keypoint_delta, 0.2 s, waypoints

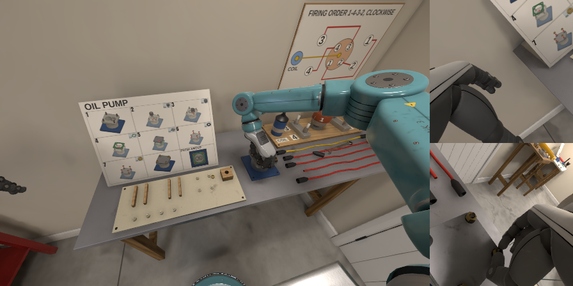R 160 418 321, 0 100 1, 50 1 -86, 2, tips 18 34 106, 19 58 108, 7 44 72. L -473 330 116, 0 100 0, 25 0 -97, 96, tips 15 12 123, 21 -106 124, 4 -106 125. Base. Head -14 44. Camera 480, 0 70 71, 100 0 0

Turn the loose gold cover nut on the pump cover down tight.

R499501502512500498489500501t501504499i501493497m500500497 L500500500
